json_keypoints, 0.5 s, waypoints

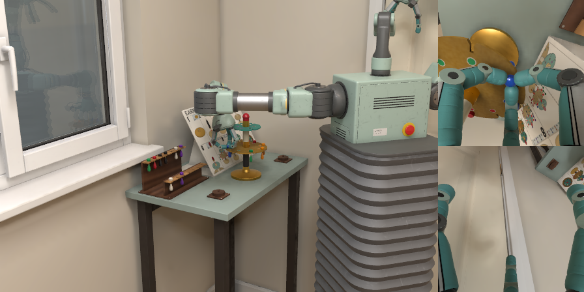R 206 -159 616, 42 0 -91, 65 70 30, 142, tips 0 -82 147, 71 41 147, -71 41 147. L 428 421 125, 0 -18 -98, 2 98 -18, 10, tips 0 13 131, 13 -7 133, -10 -5 131. Base. Camera -1546 959 729, 93 -24 -28, -25 -97 -2
{"right": {"points": [155.8, -159.1, 724.6, 153.3, -216.0, 591.5, 258.9, -103.0, 639.9], "thumb": [0.0, -81.8, 146.7], "index": [70.7, 40.8, 146.7], "middle": [-70.7, 40.8, 146.7]}, "left": {"points": [428.5, 443.0, 243.3, 428.4, 435.8, 122.6, 427.9, 406.4, 128.1], "thumb": [0.0, 13.0, 131.4], "index": [12.7, -6.6, 132.8], "middle": [-10.4, -5.3, 131.5]}, "base": [0.0, 0.0, 0.000]}

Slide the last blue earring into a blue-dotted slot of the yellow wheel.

{"right": {"points": [155.8, -159.4, 724.6, 153.3, -216.1, 591.4, 258.9, -103.1, 639.9]}, "left": {"points": [428.4, 443.0, 243.5, 428.5, 441.5, 121.7, 427.8, 400.6, 129.3], "thumb": [0.0, 20.9, 131.8], "index": [18.7, -10.5, 132.9], "middle": [-17.5, -9.4, 131.9]}}
